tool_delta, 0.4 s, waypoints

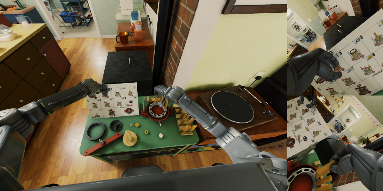R 92 545 435, -2 96 26, -52 -23 82, 5, tips 13 28 104, 21 45 106, 6 47 105, -9 35 47, -18 35 43. L -263 561 458, 5 100 2, 16 1 -99, 20, tips 12 -23 105, 20 -55 106, 5 -56 105, -8 -33 56, -18 -33 50. Base. Head -6 52. Camera 788, 0 79 62, 100 0 0

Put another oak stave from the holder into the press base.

R506505565494500493495t501512496i498493497m499495498r500500500l500500500 L500500500500500500501t500500500i500501500m500500500l500500500 B500500500
